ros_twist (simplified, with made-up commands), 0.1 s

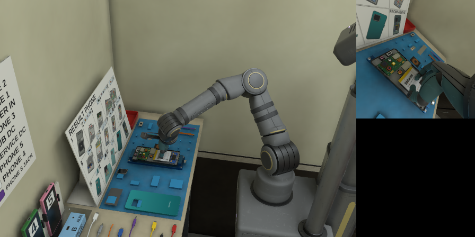R 466 -38 43, 11 16 -98, 4 -99 -15, 6, tips 14 26 91, 14 54 92, 5 36 62. Base. Camera 266 979 928, 12 -81 -57, -99 -16 3

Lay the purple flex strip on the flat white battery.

twist: {linear: {x: -0.002, y: -0.004, z: 0.003}, angular: {x: 0.00, y: 0.00, z: 0.00}}
gripper: {position: 0.006}
thumb: {thumb_x: 0.000, thumb_y: 0.000, thumb_z: 0.000}
index: {index_x: 0.002, index_y: -0.011, index_z: -0.003}
middle: {middle_x: 0.000, middle_y: 0.000, middle_z: 0.000}
cmd_vel: {linear: {x: 0.000, y: 0.000}, angular: {z: 0.00}}
